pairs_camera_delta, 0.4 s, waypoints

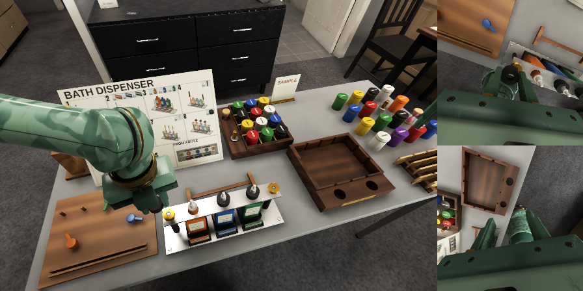R 423 -27 386, 0 62 78, 71 56 -44, 59. L -133 122 426, -1 63 77, 92 -30 26, 31. Base. Head 0 51. Camera 593, 0 -63 -78

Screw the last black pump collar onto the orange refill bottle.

R: position x=+1 y=+0 z=+0 rotation rx=-0.1 ry=-0.2 rz=+0.0 | L: position x=+72 y=-19 z=-4 rotation rx=+0.2 ry=+5.7 rz=+6.4 grip=-11 | base forward=+0 left=+0 turn_left=+0.0
